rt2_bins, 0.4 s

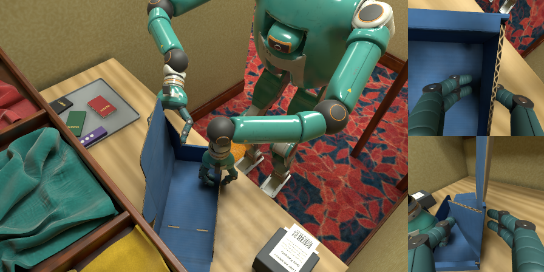R 671 -14 921, 72 55 -42, 58 -81 -6, 56, tips 0 -45 145, 12 28 147, -12 28 147. L 610 128 776, 0 1 -100, -58 82 1, 20, tips 0 22 145, 12 -15 143, -12 -14 143. Base. Camera 1060 455 1669, -48 -41 -77, -67 74 2

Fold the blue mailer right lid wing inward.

0 128 128 128 128 128 128 153 128 132 128 128 128 128 128 128 128 128 128 128 128 128 128 174 128 131 129 128 122 129 128 120 129 128 128 128
